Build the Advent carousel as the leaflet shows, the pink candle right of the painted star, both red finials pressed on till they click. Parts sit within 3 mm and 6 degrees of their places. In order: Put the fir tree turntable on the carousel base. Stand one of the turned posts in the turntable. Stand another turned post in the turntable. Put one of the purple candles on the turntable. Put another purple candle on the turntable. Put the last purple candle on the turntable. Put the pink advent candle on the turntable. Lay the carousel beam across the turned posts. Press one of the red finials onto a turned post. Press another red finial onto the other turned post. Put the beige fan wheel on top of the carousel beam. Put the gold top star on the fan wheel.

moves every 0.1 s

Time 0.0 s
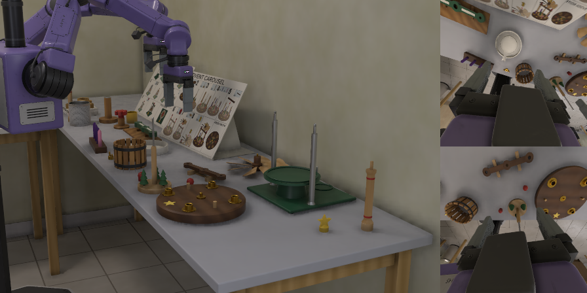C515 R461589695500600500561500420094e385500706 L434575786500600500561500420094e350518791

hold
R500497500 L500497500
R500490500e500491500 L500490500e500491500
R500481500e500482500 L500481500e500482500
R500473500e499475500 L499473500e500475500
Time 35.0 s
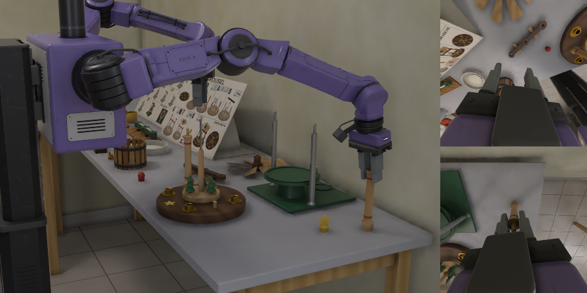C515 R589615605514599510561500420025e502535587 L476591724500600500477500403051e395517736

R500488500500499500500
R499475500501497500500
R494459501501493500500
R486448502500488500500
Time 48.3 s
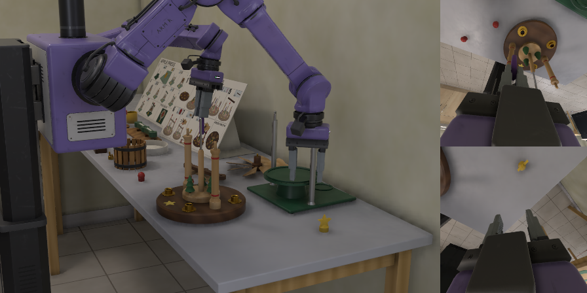C515 R545609582500600500598500479052e487497562 L479589664486598490563501422012e427535728

L541503446500482499500e542495456
L541507446500482499500e538500455
L540513447500482498500e535504453
L538522450499482498500e531509454
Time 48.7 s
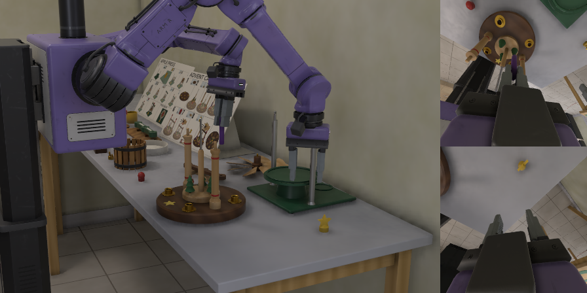C515 R545609582500600500598500479052e487497562 L496592642488598487580501440012e441534711

L531535460499483498500e524518463
L523547471499483499500e518524472
L513557484500485499500e510527485
L507559494500488499500e506528492
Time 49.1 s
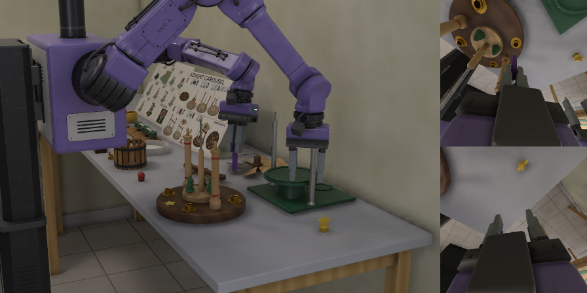C515 R545609582500600500598500479052e487497562 L504609632491598485590501456012e449542700

L502550499500493498500e502524499
L501537501500496499500e501519500
L500520501500498499500
hold
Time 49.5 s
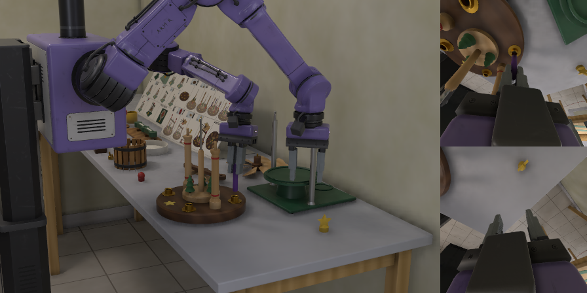C515 R545609582500600500598500479052e487497562 L504621632493599484592500461012e450549699

L500502500
hold
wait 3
L499502500
L499506499
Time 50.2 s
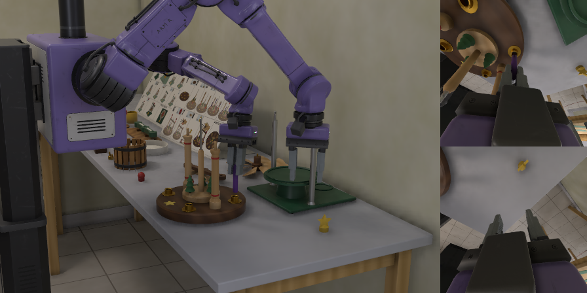C515 R545609582500600500598500479052e487497562 L504622632493599484592500461012e450549699

L499511499
L499515499
L500516500
L500514501
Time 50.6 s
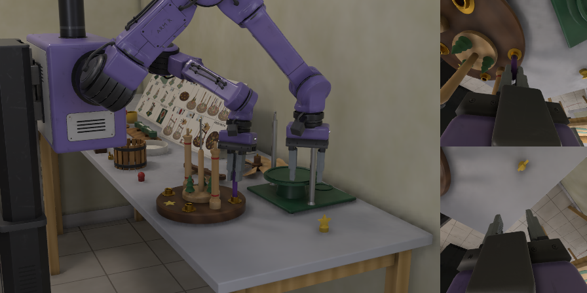C515 R545609582500600500598500479052e487497562 L504627632493599485592500461012e450551698

L500510500
hold
hold
hold
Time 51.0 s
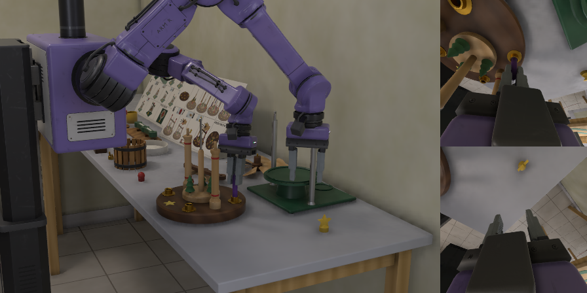C515 R545609582500600500598500479052e487497562 L504628632494599485592500461012e450552698

L500500500499500500524
hold
hold
hold
L500494501e500499501
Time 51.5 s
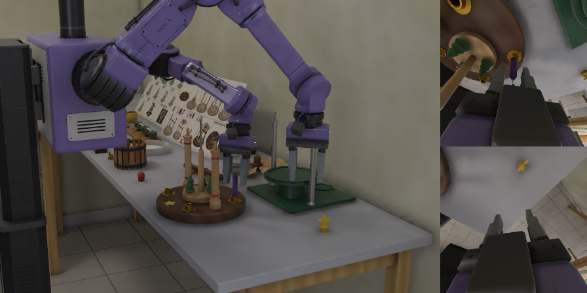C515 R545609582500600500598500479052e487497562 L504629632493598484592500461036e450552698

L501483503e499495504
L501468506e498486508
L500455509500499500500e496476510
L493454520500498500500e490473521
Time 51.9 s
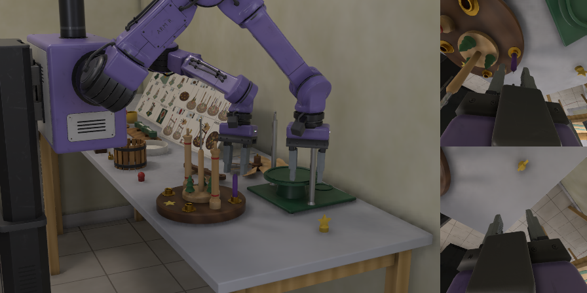C515 R545609582500600500598500479052e487497562 L504621634494598484592500461036e449548701

L482467537501497500500e480479537
L473482551500496501500e471486548
L469493559500495501500e463489552
L467498560500494501500e459495550
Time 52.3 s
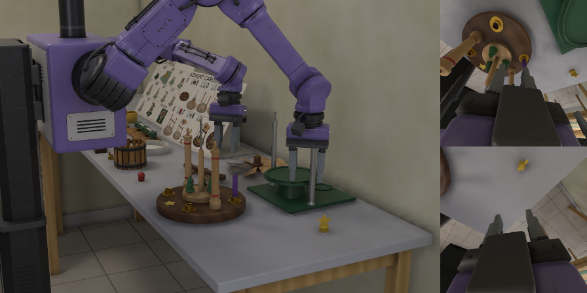C515 R545609582500600500598500479052e487497562 L496610649495598483594499466036e439541716

L467500560500493501500e456498546
L467502559501493501500e453500542
L467503560501493501500e451500537
L467502560500494501500e448501533
